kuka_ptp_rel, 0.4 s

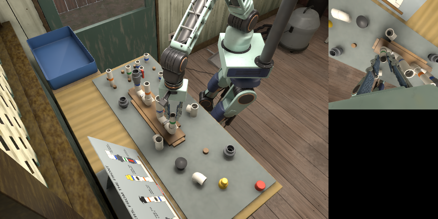R joints -46 35 11 87 -7 59 -22, 352 445 173, 0 0 -100, 99 -16 0, 25. Torso joints 415. Base. Camera 362 1001 926, 3 -61 -79, -100 -3 -1

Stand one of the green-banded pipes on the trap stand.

PTP_REL {A1 -0.06, A2 1.19, A3 -0.10, A4 0.57, A5 -0.23, A6 -1.84, A7 0.19}
GRIP(0.0)
